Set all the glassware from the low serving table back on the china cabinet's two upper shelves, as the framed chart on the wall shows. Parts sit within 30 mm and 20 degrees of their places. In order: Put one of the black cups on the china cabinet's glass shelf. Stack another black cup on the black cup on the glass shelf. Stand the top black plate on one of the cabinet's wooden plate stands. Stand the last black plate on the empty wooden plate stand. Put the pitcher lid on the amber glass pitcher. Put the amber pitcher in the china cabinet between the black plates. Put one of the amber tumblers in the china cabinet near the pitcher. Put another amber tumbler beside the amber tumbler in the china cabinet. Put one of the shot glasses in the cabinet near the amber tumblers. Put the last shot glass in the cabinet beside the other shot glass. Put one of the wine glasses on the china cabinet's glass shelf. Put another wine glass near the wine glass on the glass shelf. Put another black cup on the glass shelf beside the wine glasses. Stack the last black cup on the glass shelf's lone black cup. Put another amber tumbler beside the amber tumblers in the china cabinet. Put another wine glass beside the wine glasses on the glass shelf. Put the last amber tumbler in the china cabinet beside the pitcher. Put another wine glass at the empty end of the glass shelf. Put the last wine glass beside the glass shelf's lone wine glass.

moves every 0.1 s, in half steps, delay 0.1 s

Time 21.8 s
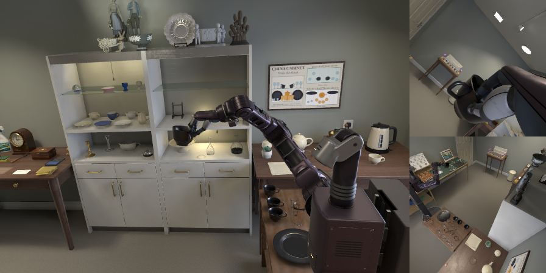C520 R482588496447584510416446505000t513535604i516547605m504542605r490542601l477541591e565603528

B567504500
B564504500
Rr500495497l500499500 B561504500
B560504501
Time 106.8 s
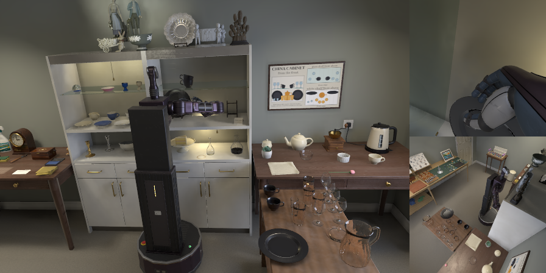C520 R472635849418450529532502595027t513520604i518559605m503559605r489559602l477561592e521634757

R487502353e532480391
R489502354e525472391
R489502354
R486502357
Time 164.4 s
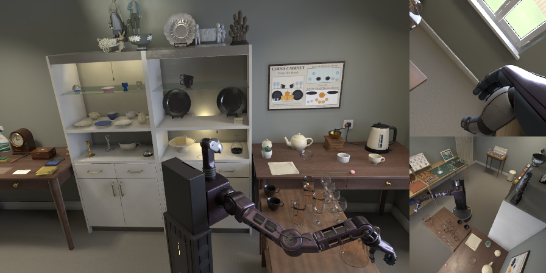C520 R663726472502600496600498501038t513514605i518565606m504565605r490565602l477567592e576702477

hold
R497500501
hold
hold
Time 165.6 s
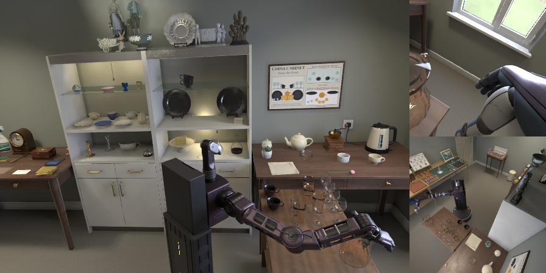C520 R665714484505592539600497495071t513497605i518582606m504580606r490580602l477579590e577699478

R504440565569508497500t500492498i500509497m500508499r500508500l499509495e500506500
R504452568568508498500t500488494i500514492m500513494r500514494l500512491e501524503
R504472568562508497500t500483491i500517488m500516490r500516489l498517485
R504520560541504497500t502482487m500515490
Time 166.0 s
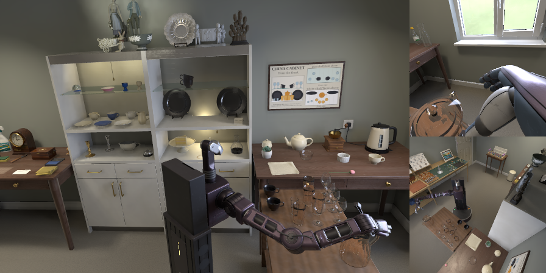C520 R666703499509565575599499488081t513485601i518596600m503595602r490596599l477591583e578700478

R503568546519502500500t504487490i500511492m500511493
R503582534t500494494m500507495r500506496l499504495
R500564523i500502498
R499534513t498499499i500501499r500502498
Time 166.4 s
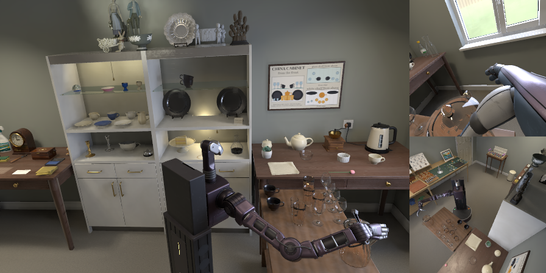C520 R667713507511554583599501486081t515469590i518609590m503609592r490610589l475604571e577714481

Rt499500499
R499500502t498500499
Rt499500499
hold
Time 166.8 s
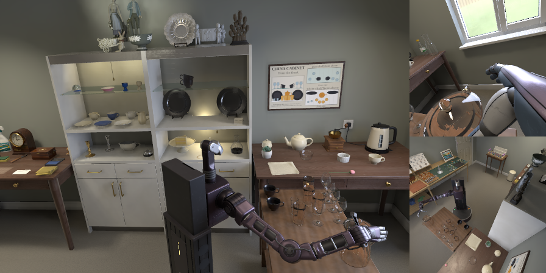C520 R667716508511554583599501486081t512469589i518610590m503611591r490611588l475604571e576717481

R497508501504500498500t501500500
R498524503515500495500
R498542503526498492500
R500554504534498490500
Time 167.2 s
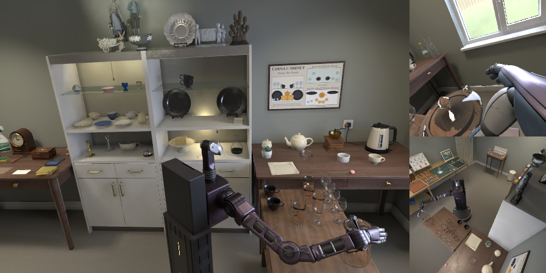C520 R667719509512549586599499487081t513469589i518610590m503611591r490611588l475604571e576720482

R500562504537498489500
R499564506537498489500
R499564509537498489500
R501560514534498490500
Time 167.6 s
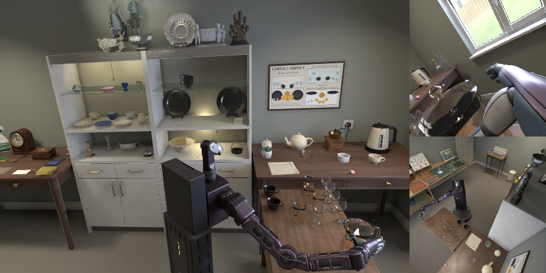C520 R667731509513525596599495488081t513469589i518610590m503611591r490611588l475604571e575732489

R504550525528498491500
R503534539520500493500
R503520546512500495500
R503510546
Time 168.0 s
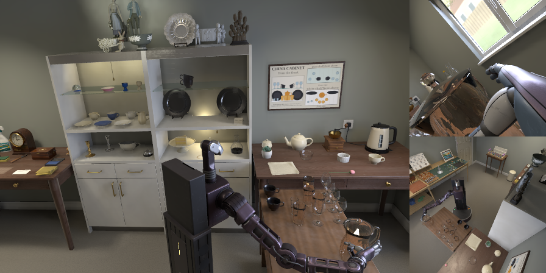C520 R668739515513506599599492487081t513469589i518610590m503611591r490611588l475604571e577738498

R503502541
R503500539
R503500530
R502500517
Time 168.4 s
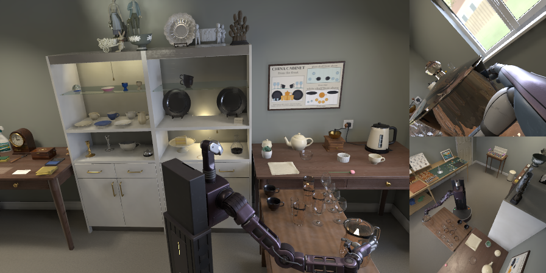C520 R669740523513505599599491487081t513469589i518610590m503611591r490611588l475604571e577742502

hold
hold
R497498501t500504504i500495504m500494504r500495504l501495505
hold
Rt500504504i500495504m500495504r500496504l501495505
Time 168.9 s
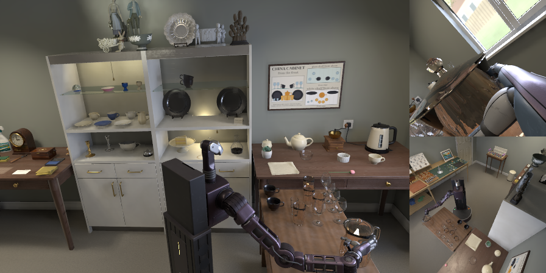C520 R670740524513505599599491487081t513470590i518609590m503610592r490610588l475603572e577742503

Ri500495504m500495504r500496504l501495505
Rt500502501r500496503l500501500
Rt500502501i500495503m500495503r500495504l500501499
Rt500503502i500495504m500495504r500494504
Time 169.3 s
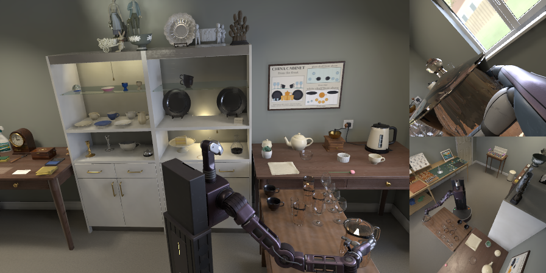C520 R670740524513506599599491487081t513474594i518603596m503603597r490604594l477597579e577742503

Rt500503502m500495503
Rt500504503i500496503m500495503r500494503
Rt500504503i500500499m500495503r500495503
Rt500504503m500495503r500495503
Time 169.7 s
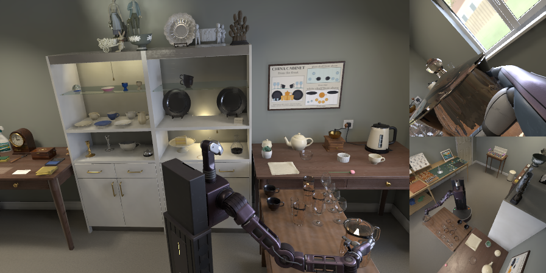C520 R670740524513505599599491487081t513478596i518600598m504597601r490598598l477598578e577742503

Rt500504502i500500499m500495503r500501500
Rt500504502m500500499
Ri500501500
Rt500503501i500502499
Rt500503502
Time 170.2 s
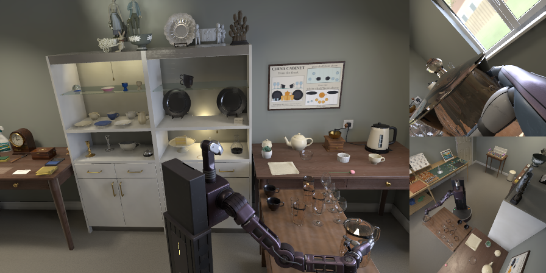C520 R670740524513506599599491487081t512484601i518601597m503596601r490597598l477598578e577742503

Rt500504501i500497501m500498500r500498501l500499500
Rt500505501i500496502m500497501
Rt501506501i500494503m500496502
Rt500506502i500496502m500496502r500498501
Rt499506502r500498501l499500500
Rt499508503r500498501l499500500
Rt500509503i500497502m500496501r500498501l499493506
Rt500510503i500496502r500497501
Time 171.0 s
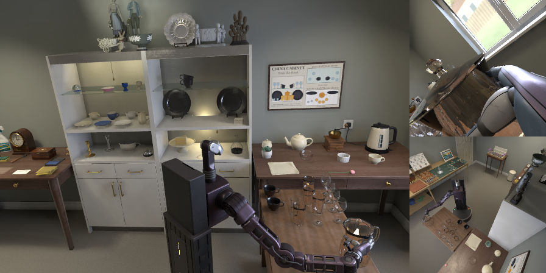C520 R670740524513506599599491487081t513486601i518598599m503594603r490595600l477595581e577742503

Rt500512503
Rt500514504i500496502m500496501l500497503
Rt500515504i500496502
Rt500517504i500495502m500496501
Rt500518504i500494502m500495501r500498501l500499501
R499498502501500503500t500519504r500497501l499502498
Rt500520504i500493503m501494501l499502498
Rt500521504r500496501l499496503
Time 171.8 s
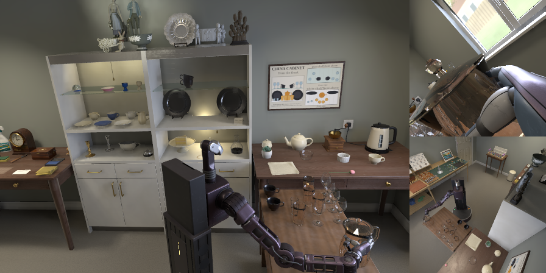C520 R669740524513505599599491487081t513487601i518597599m503594603r490595600l477595581e577742503

Rt500522504i500492503m500493501
Rt501524504i500491503
hold
Rt501527504m500493501l499498502
Rt501528504i500491503
Rt501530504i500490503m501492501
hold
Rt501531503i500488504m501491501r500496502
Rt501533503m500490501r500495502
hold
Rt500534503i500486505m500489502r500493502
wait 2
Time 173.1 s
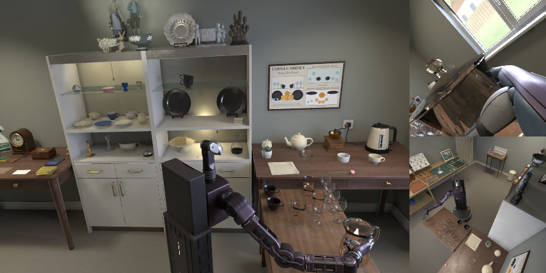C520 R669740524513506599599491487081t513488602i517597599m503594603r490595600l476595581e577742503

R499472502e498492487
R498442503e496488479
R497408505502502501500e496484472
R491386511503506499500
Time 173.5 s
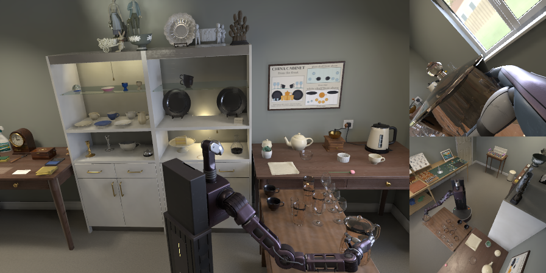C520 R670734524513506599599492487081t511488602i516597599m501594603r489594600l476595581e576742501

R485380526503514499500
R479384543503522499500
R474384556503526499500t504534503m503488502l500498502
R471382562504528498500e493478468
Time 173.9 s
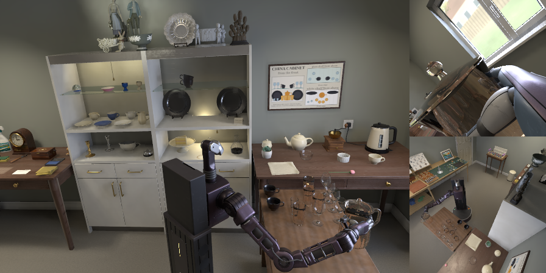C520 R668713530525506597597494476081t511488602i516597599m501594603r489594600l476595581e573740495

R470382563505528496500e512482495
R471382564505528496500e532492528
R472386560504528498500
R472392555504526498500
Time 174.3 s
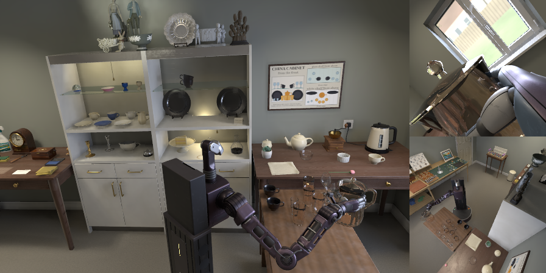C520 R664691543543504590590493458081t512488602i516597599m502594603r489594600l476595581e575736493

R475414543504522498500
R479436532502516497500t502535502i503486504r500494502l500499501
R485464517
R491482507501502498500
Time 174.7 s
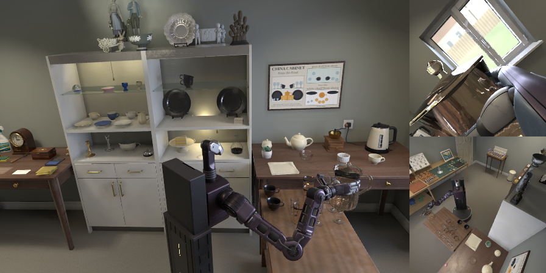C520 R660676550555502583583493445081t512488602i516597599m502594603r489594600l476595581e584733502

hold
Rt501534502i502486505r500493502l499502498
Rl499505496
hold
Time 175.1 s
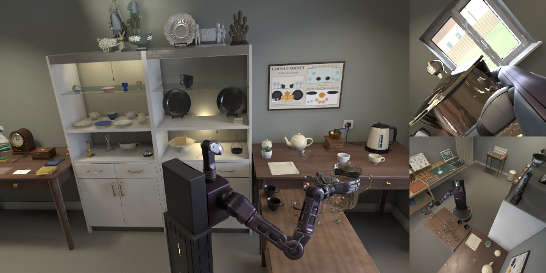C520 R660676551556502583583493445081t511489602i516597599m502595603r489595600l476596579e585732503

hold
R493492500t504533502m503487502l499503497
R491492499
Rl501498502
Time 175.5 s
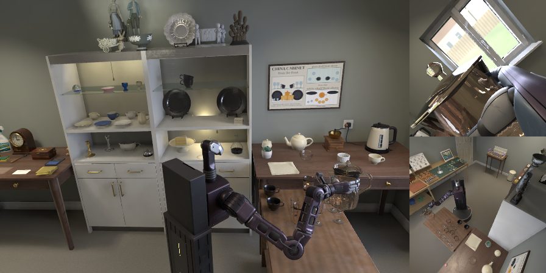C520 R660676551555502583583493445081t509489602i517598599m502595603r489596599l475600576e585732503

Rt505532503l501498501
hold
Rt505533502l500499501
R495490501
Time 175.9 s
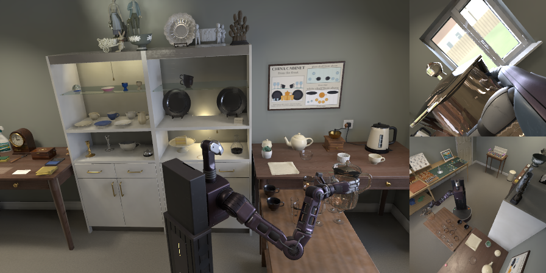C520 R660676550555502583583493445081t510488602i517597599m502595603r489595599l476598578e585732503

R495482501e499486497
R496468500e499472497
R496454500e499460497
R496444500t505533503l499499500e503452499
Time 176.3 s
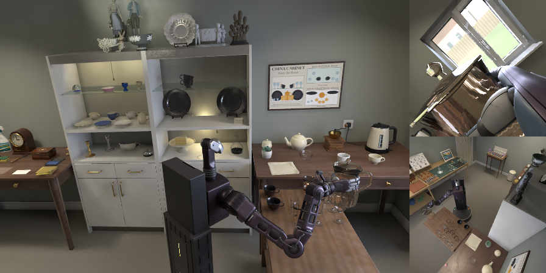C520 R660672550555502583583493445081t511489602i517597599m502595603r489595599l476598578e585730503

R495440501e504448498
R495444501e501450498
R495446501e501452498
R496448500l498500500e501454498
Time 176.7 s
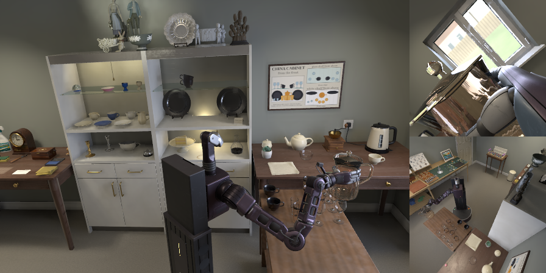C520 R660662550555502583583493445081t512488602i517597599m502594603r489595600l476597579e586720503

R496452500e501456498
R495456501e498460499
R495454501e498460499
R495450501e500456500
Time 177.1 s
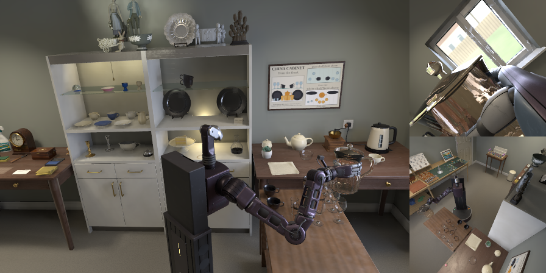C520 R660653550555502583583493445081t512488602i517597599m502594603r489594600l475597579e586711503

R496448500e501454498
R495452501e498456499
R495450501e498454499
R495448501e498452499
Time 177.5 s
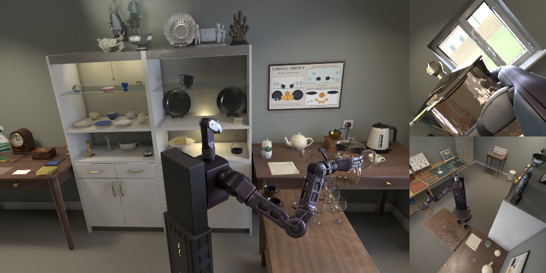C520 R660645550555502583583493445081t512488602i517597599m502594603r489594600l475597579e586703503

R494452499t504535502m503488501r501492503l499501499e497456498
R494464499e494466499
R495478501
hold
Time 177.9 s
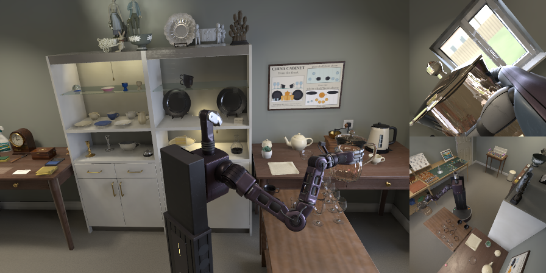C520 R660637550555502583583493445081t512488602i517597599m502594603r489595600l475597579e585694503

Rt503534503r500490503l499501499
R496492500
hold
hold
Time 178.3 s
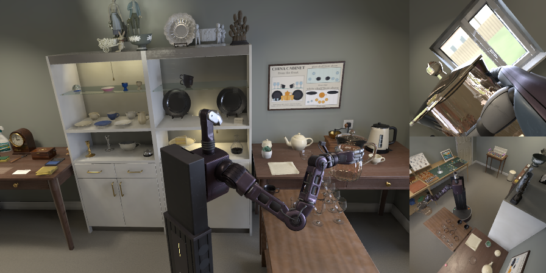C520 R660637551555502583583493445081t512488602i517597599m502594603r489594600l475598578e585694503

hold
Rt503535502i503486504m504487502l499502498 B500504501
B500509502
B501515503
